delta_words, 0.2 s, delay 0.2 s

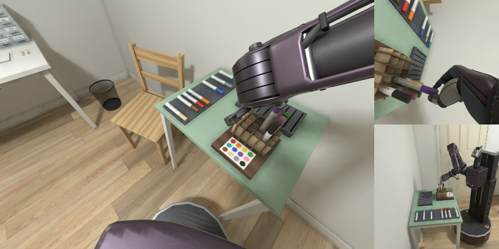R 227 222 242, 77 63 -4, 4 0 100, 5, tips 13 27 104, 13 51 105, 6 37 54, -8 36 48, -19 35 44. Base. Camera 409, 0 79 61, 100 0 0

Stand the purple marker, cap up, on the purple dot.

R down 7 close 5t501506498i500494498m500500500l500500500 B500500500
